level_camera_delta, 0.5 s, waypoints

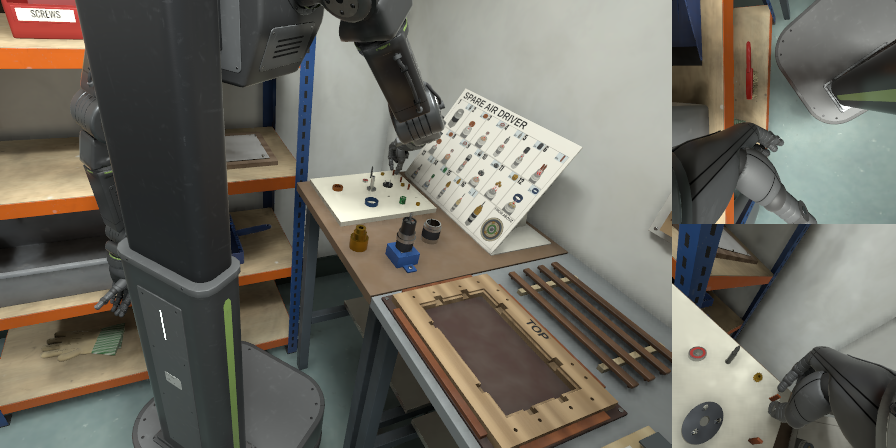R 226 540 1143, 0 100 0, -39 0 92, 6, tips 12 26 104, 13 53 105, 5 37 62, -8 34 55, -18 33 50. L -480 790 745, -36 58 -73, -12 -81 -58, 81, tips 13 10 103, 18 -89 104, 3 -90 105, -11 -90 102, -24 -88 86. Base. Camera 1375, 5 55 83, 100 -9 0

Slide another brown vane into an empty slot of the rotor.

R500501500500500500494t500505500i500494500m500500500r500500499l500500500 L500500500500500500500t500500500i500500500m500500500l500500500 B500500500
